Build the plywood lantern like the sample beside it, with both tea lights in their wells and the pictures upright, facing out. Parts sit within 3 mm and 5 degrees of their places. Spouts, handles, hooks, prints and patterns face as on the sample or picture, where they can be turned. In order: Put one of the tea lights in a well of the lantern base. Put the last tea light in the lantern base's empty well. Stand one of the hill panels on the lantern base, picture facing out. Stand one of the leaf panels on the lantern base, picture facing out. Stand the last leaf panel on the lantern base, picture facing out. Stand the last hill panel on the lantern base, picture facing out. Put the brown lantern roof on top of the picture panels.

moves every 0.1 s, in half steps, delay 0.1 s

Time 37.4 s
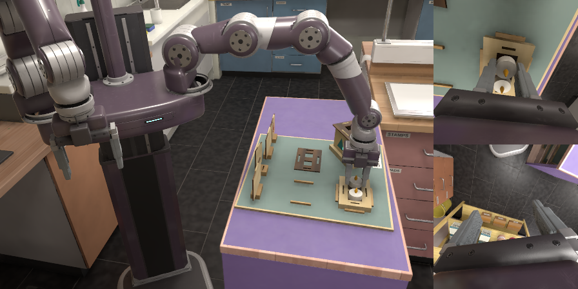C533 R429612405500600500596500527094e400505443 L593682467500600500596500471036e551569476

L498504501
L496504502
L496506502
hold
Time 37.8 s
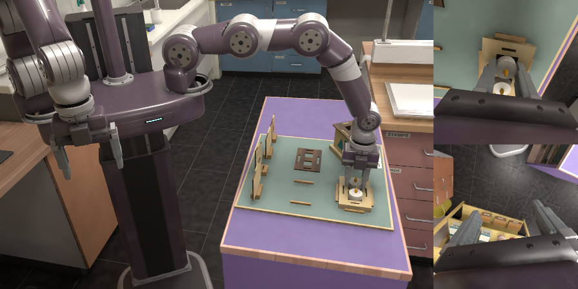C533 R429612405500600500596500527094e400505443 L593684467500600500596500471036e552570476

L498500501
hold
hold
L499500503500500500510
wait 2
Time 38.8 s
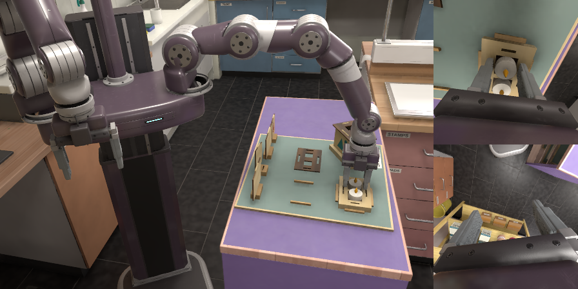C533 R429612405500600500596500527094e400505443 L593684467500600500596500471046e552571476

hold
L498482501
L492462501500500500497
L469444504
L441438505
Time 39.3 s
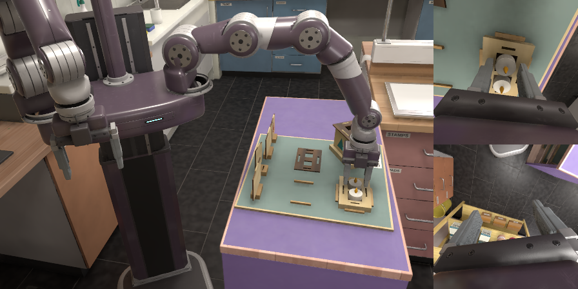C533 R429612405500600500596500527094e400505443 L592680467500600500596500471046e551567476

L410446507
L385462509
L374468509499500503500
L371470508499500503487
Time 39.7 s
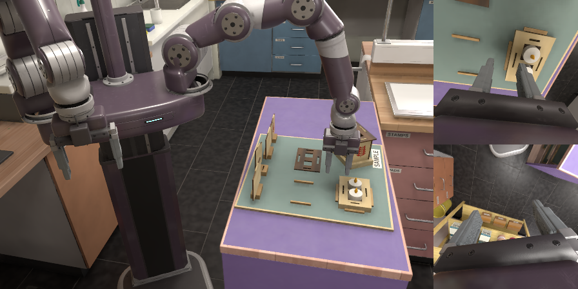C533 R429612405500600500596500527094e400505443 L575670468501600500596499471043e545550475

Re500502500 L372470510e471446488
L374470509499500503495e470456486
Re499498503 L386474508e463466489
L400476509e465474489
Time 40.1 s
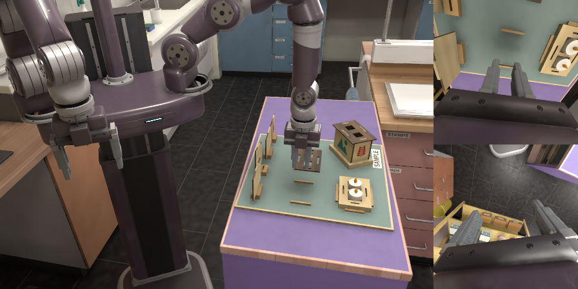C533 R429612405500600500596500527094e400505443 L551664469501600500596499471025e538537473

L406478509501500502496e470478486
L405480507e473484481
Re502500499 L410486507e468492481
L435498505e479504485
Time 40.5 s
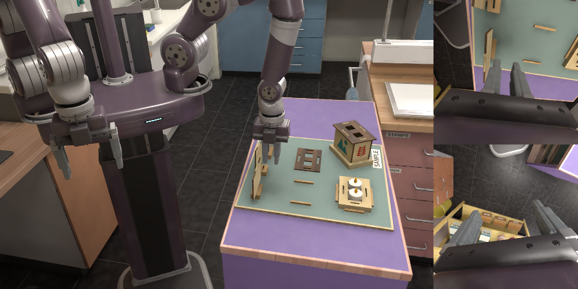C533 R429612405500600500596500527094e400505443 L527659470501600500596499471021e531533469

Re499500503 L463508505e490512491
L484506502
hold
hold
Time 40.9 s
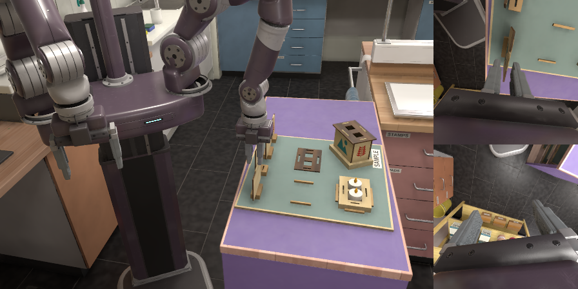C533 R429612405500600500596500527094e400505444 L518660471500600500596500471021e528534467

hold
L501508502500498500497
L505520502500498500496
L505532502
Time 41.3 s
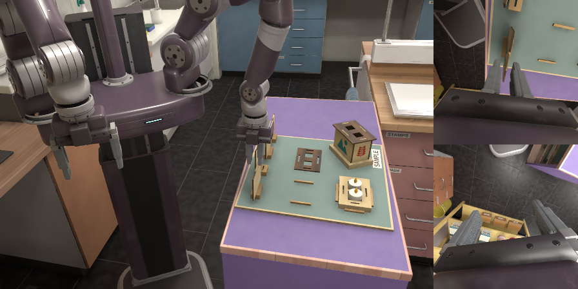C533 R429612405500600500596500527094e400505444 L519661471500600500596500472018e528535467

L503538501
L500532500
L498520501
L496508502
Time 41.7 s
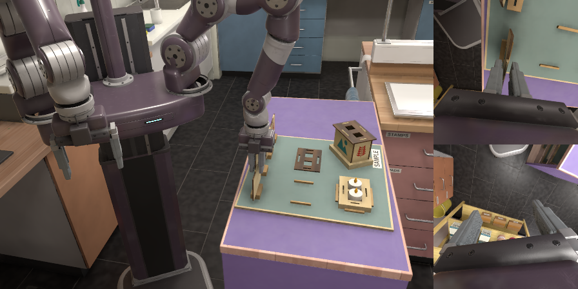C533 R429612405500600500596500527094e400505444 L520668471500600500596500472017e533543465

L496502502
hold
L498498501500500500483
hold
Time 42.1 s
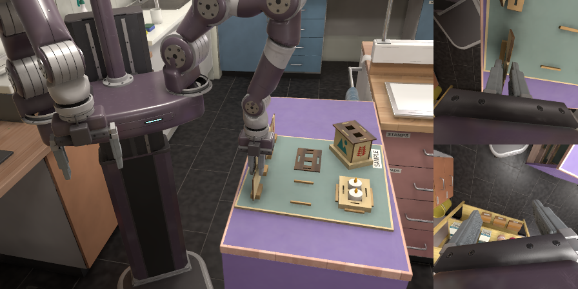C533 R429612405500600500596500527094e400505444 L520670471500600500596500472017e534545465

hold
hold
hold
hold
L498482501
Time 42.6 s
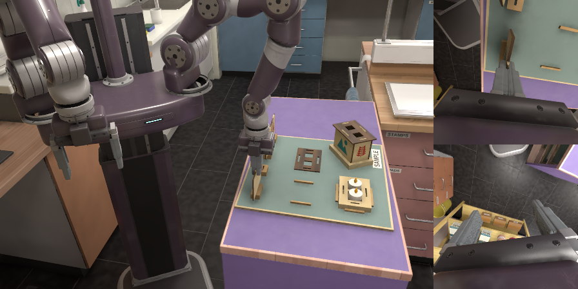C533 R429612405500600500596500527094e400505444 L520670471500600500596500472003e534545465

L500462500500498500500
L508440499500490500500
L519428499499476498500
L540448497500450500500
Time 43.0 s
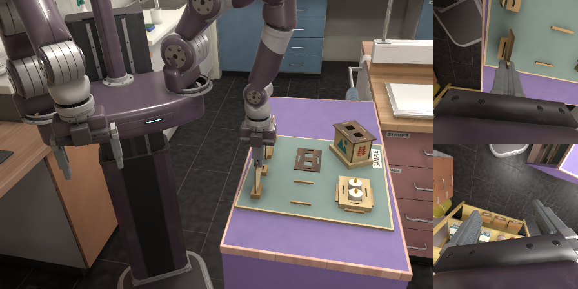C533 R429612405500600500596500527094e400505444 L521660470500600500597500477003e530536467

L562478492500428500500
L573494489500418500500
L575496488500416500500
Re500498500 L573496487500416500500e508506510
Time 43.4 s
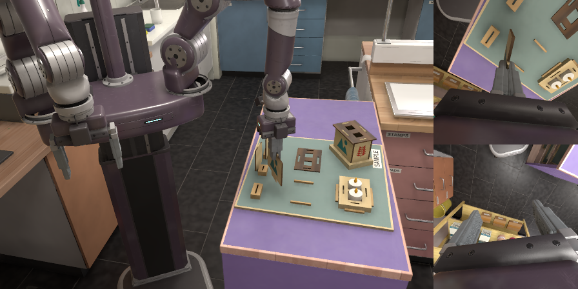C533 R429612405500600500596500527094e400505444 L535655469499600500595500531003e527529472

L571494488500418500500
L570494491501418497500
L570494491501416497500
L572496490499416498500
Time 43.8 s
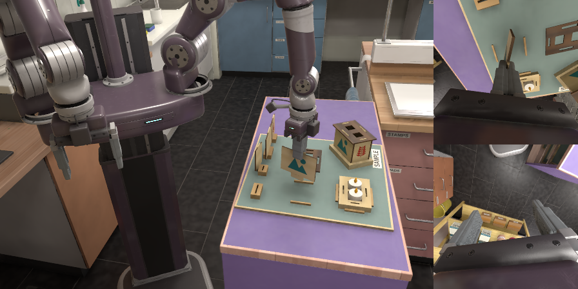C533 R429612405500600500596500527094e400505443 L551654466499600500558500581003e530531473

L572496490499416498500
L572494490501416497500
L571494488501416497500
L571494488499416498500
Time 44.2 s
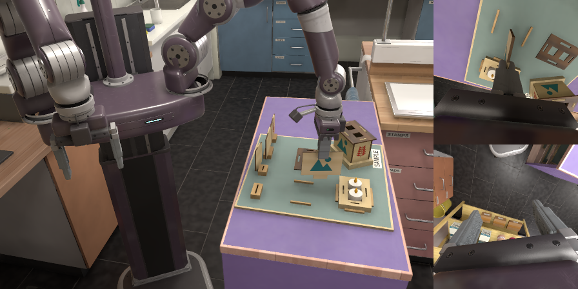C533 R429612405500600500596500527094e400505443 L567654464499600501498499600003e535535474

L571494488499416498500
L572494490499416498500
L572496490499416498500
L572496490499416498500
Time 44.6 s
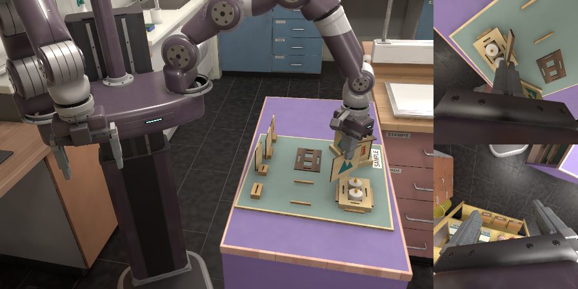C533 R429612405500600500596500527094e400505443 L583653462499600500439499579003e540541474

L570500491501420497500
L555524492501434497500
L539548495499450498500
L520548496499474498500
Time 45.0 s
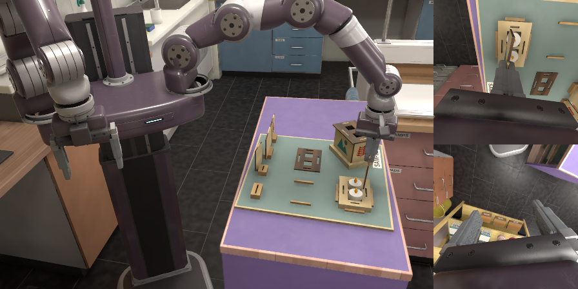C533 R429612405500600500596500527094e400505443 L597657460499600500407499536003e546552473

L506534500499492498500
L496516502
L494504502499500498500
L496500502
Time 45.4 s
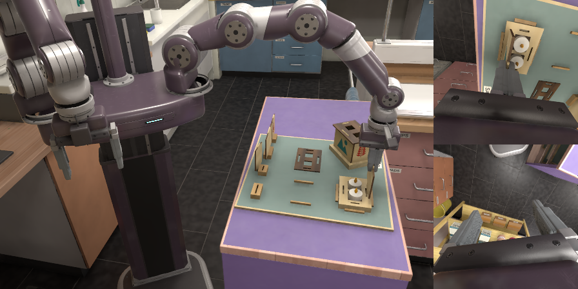C533 R429612405500600500596500527094e400505443 L599663459499600500404499529003e549560473

hold
hold
hold
L494498500
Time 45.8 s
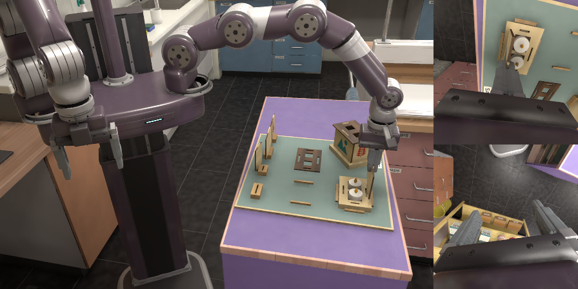C533 R429612405500600500596500527094e400505443 L599663459500600500404500529003e549561473

L491502499
L493504499
L496506500
L498512501
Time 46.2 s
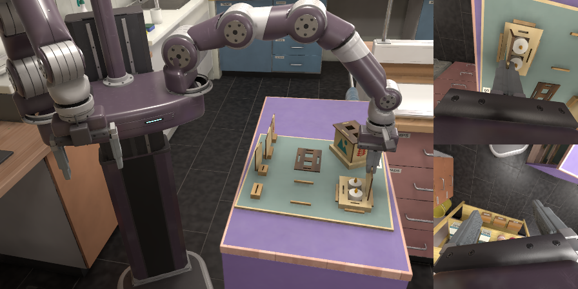C533 R429612405500600500596500527094e400505443 L598664459500600500404500529003e548561473

L498518501
L496522502
L496528502
L496532502
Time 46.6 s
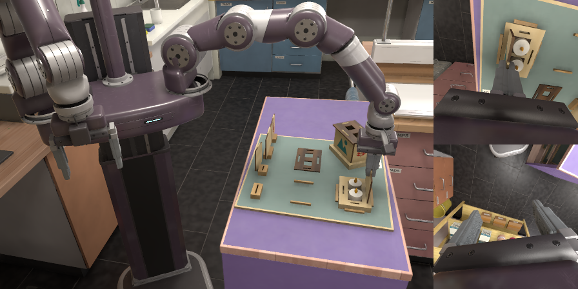C533 R429612405500600500596500527094e400505443 L598668459500600500404500529003e549563473

L496532502
L496538502
L496544502
L496546502
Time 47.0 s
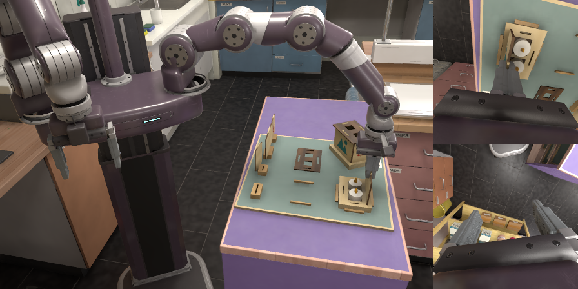C533 R428612405501600500596499527094e400504443 L599669459501600500404501529003e550566473

hold
hold
L496530502
L496516502
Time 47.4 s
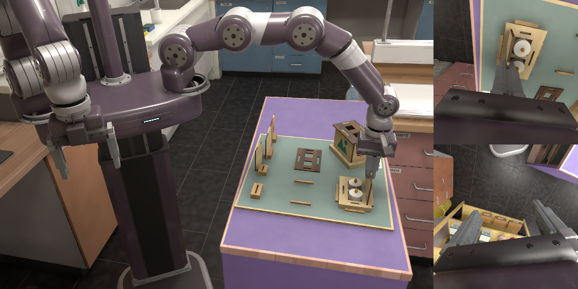C533 R428612405501600500596499527094e400505443 L599669459501600499404501529003e550567473

L496506502
L496500502500500500513
L496498502
hold
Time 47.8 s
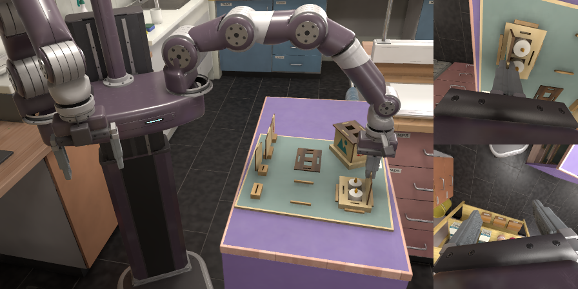C533 R429612405500600500596500527094e400505443 L599669459500600500404500529003e549564473

hold
hold
hold
L496498502
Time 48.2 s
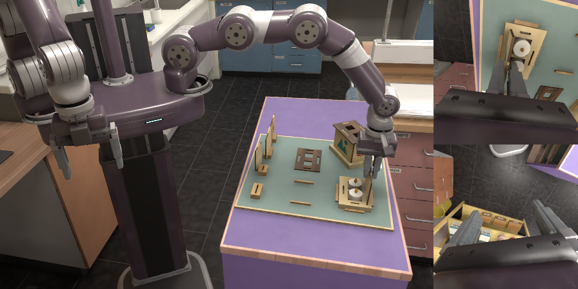C533 R429612405500600500596500527094e400505444 L599669459500600500404500529016e549564473

hold
hold
hold
L498480501
L496458502
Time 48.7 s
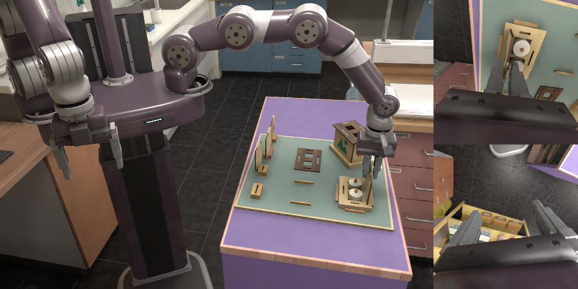C533 R429612405500600500596500527094e400505444 L598669459500600500404500529016e549564473

L490430506
L476412514
L442428533501504502500
L408460551501506502500
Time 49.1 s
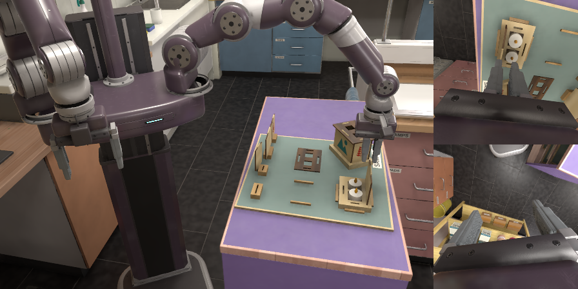C533 R429612405500600500596500527094e400505443 L596656460501600500404501529016e546552474

L390486563501506502500
L382502566501508502503
Re500498500 L382510566501508502500e476456531
L382512566501508502500
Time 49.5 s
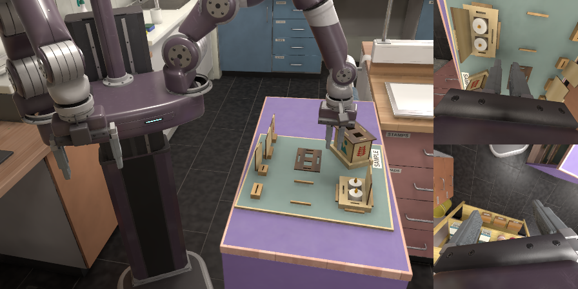C533 R429612405500600500596500527094e400505443 L571652474501600500406501534019e537536480

L384510565501508502500
L382510566501506502500
L382510564501506502500
Re498500501 L383512563501508502500e499498550
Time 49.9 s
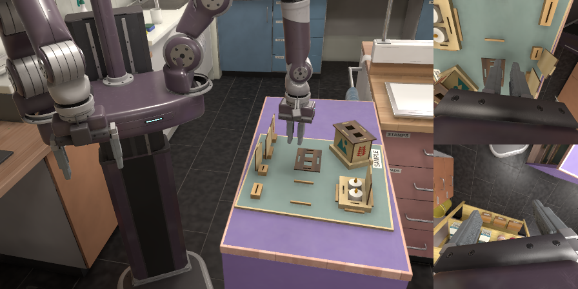C533 R429612405500600500596500527094e400504443 L547655487500600500408500539019e532530488

L392512558501508502500e506508556
L408514551501506502500e506516556
L436518533
L463520520
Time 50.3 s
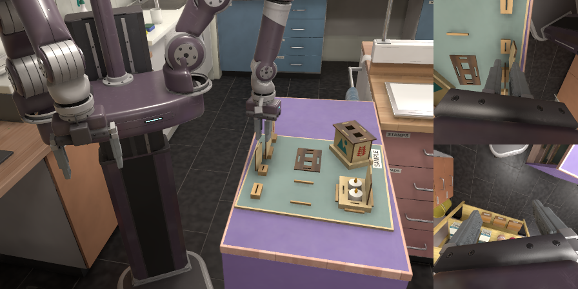C533 R429612405500600500596500527094e400505443 L526658499500600500410500543019e532531499

L482512508
L492502501500502500500
hold
hold
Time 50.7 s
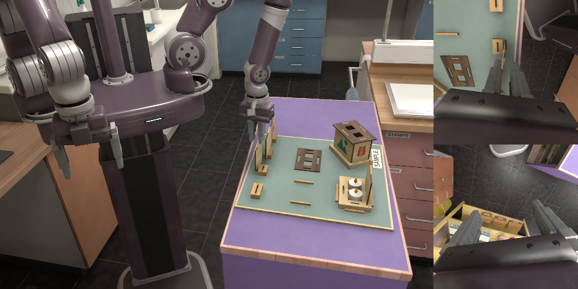C533 R429612405500600500596500527094e400505443 L522660500499600500410499544019e533534503

L503508503500498500500
L506520504500498500497
L503532503
L501538502
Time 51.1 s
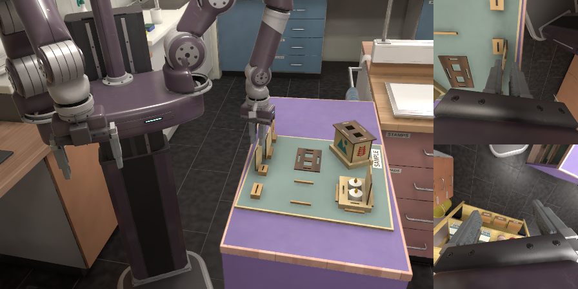C533 R429612405500600500596500527094e400505443 L523663501499600500410499543016e535537503

L500532500
L498520501
L496508500
hold
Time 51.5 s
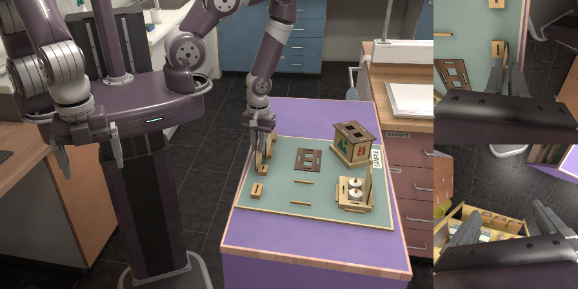C533 R429612405500600500596500527094e400504443 L524670501499600500410499543016e538544504

hold
L498500501500500500484
hold
hold
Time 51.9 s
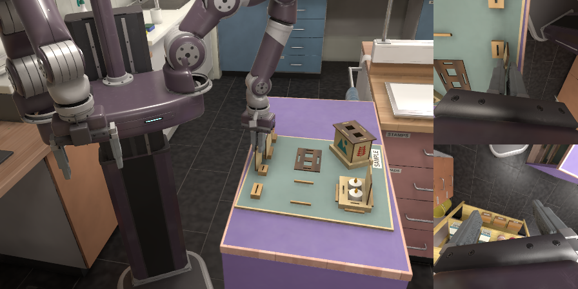C533 R429612405500600500596500527094e400505443 L524670501499600500410499543003e539545504

hold
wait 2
L498482501
L500460500
L500432500
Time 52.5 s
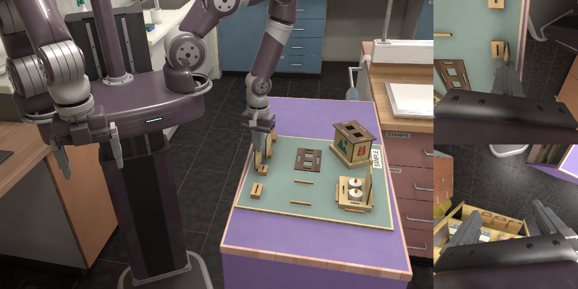C533 R429612405500600500596500527094e400505443 L524669501499600500410499543003e538544504

L500410500e432402487
L504392498e400388479
L516390491500502500500e389398472
Re499500503 L549430478501516502500e436446466
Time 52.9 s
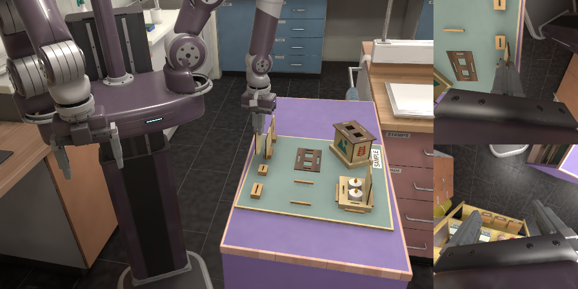C533 R429612405500600500596500527094e400505444 L524650501500600500410500543003e523523501

L583478466501534502500e503496466
L594506461500558500500e539522473
L589516463497576499500e542526476
L579516467497584499500
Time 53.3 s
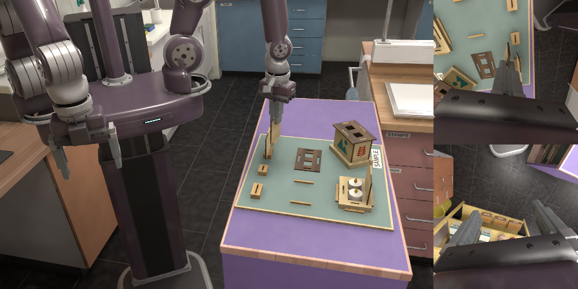C533 R429612405500600500596500527094e400505444 L539642494499600501424499565003e519518494

L574514469499586498500
L571514468499584498500
L575516467499584498500
L579520467499578498500
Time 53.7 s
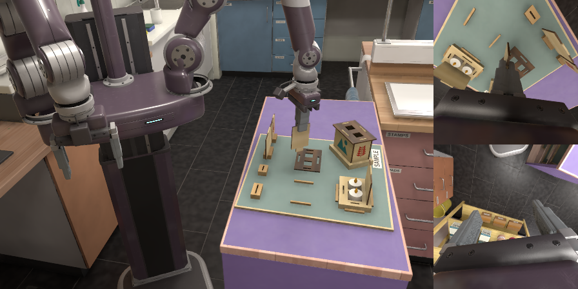C533 R429612405500600500596500527094e399505444 L556645488499600501477499597003e528525489

L580524469499566498500
L573530472499544498500
L566534477499524498500
L560534482
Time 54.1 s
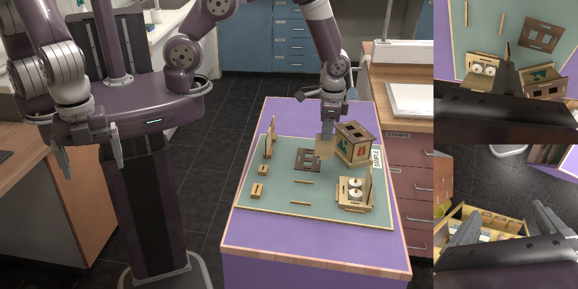C533 R429612405500600500596500527094e399505444 L574651481499600501525499597003e537535485

L556534483
L556534483
L554532484
L542526487
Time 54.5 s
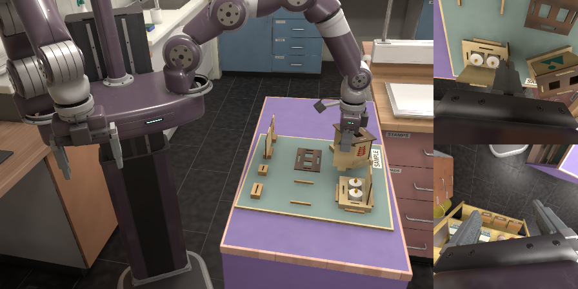C533 R429612405500600500596500527094e399505444 L587659477499600501529500596003e544547483

L528518490
L514508496
L504502500
hold
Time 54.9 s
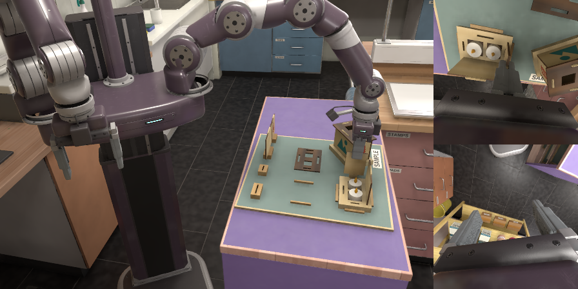C533 R429612405500600500596500527094e399505444 L594663475499600501529500596003e548555482

hold
hold
L500500500
L504504498498500501500
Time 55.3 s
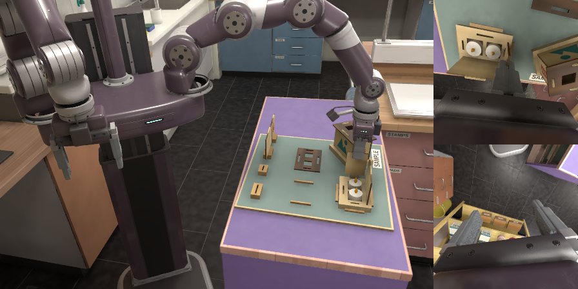C533 R429612405500600500596500527094e399505444 L594663475500600500529500596003e548555482

L502506499
L498508501
L496512502
L496516502
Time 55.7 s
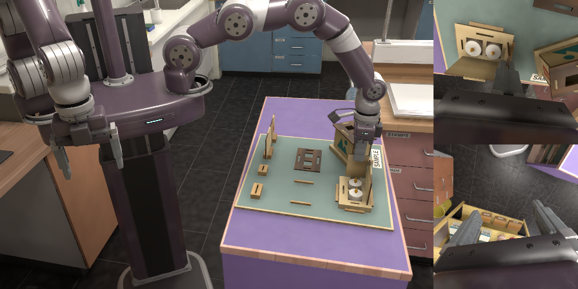C533 R429612405500600500596500527094e399505444 L595665474499600500529501596003e548557482

L496522502
L496526502
L498528501
L496530500
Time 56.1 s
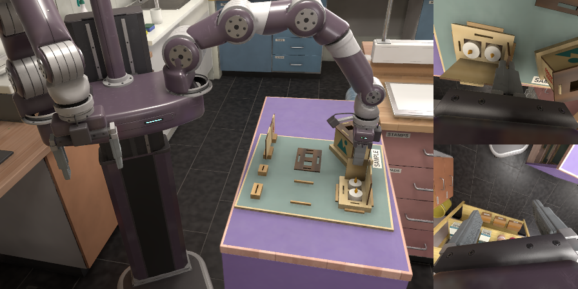C533 R429612405500600500596500527094e399505444 L595669474499600500529501596003e549560482

L496538500
L496544502
L496546502
hold
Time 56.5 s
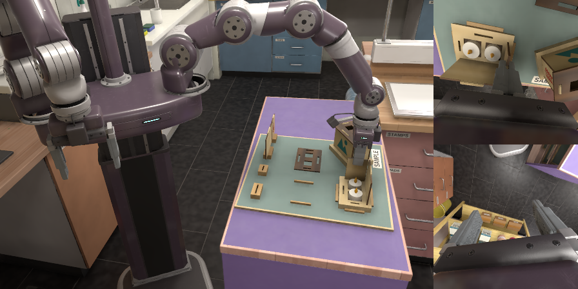C533 R428612405501600500596499527094e400505444 L595669474500600500529500596003e550562482

hold
L496530500
L496516500
L496508502
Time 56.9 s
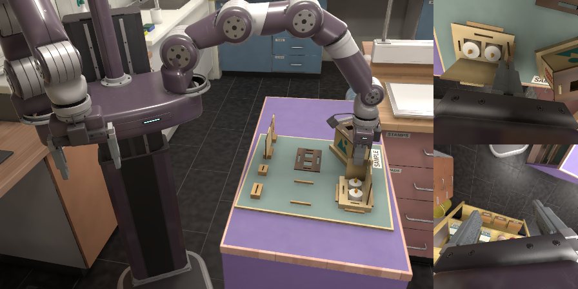C533 R428612405501600500596500527094e400505444 L595669474500600500529500596003e550561482

L496502502501500502513
L496500502
hold
hold
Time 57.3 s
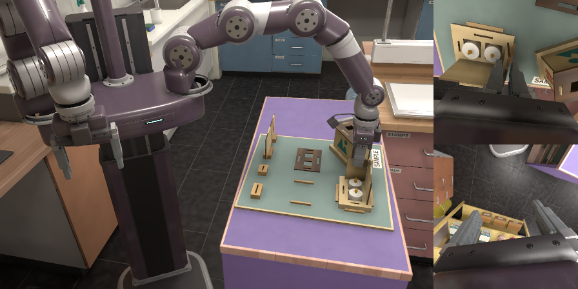C533 R429612405500600500596500527094e399505444 L595669474499600500529500596016e549560482

hold
hold
hold
hold
L498480501
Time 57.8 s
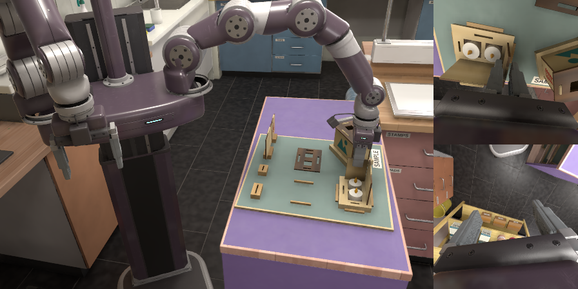C533 R429612405500600500596500527094e399505444 L595669474499600500529500596016e549560482

L496456502500498500500
L492426508500494500500
L483410522500484500500
L458430556500458500500
